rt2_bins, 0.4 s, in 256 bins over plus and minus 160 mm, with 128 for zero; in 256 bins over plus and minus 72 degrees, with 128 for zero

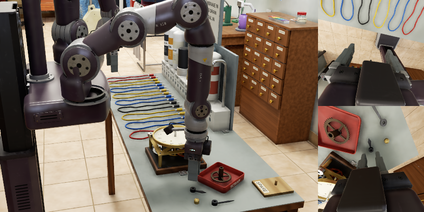R 363 -285 64, 0 0 -100, -54 -84 0, 28. L 238 355 235, 0 0 -100, -1 -100 0, 94. Base. Camera -47 -1241 711, 27 88 -38, 96 -29 1

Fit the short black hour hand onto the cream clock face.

0 127 129 97 128 128 127 180 128 128 128 128 128 128 0 128 128 128
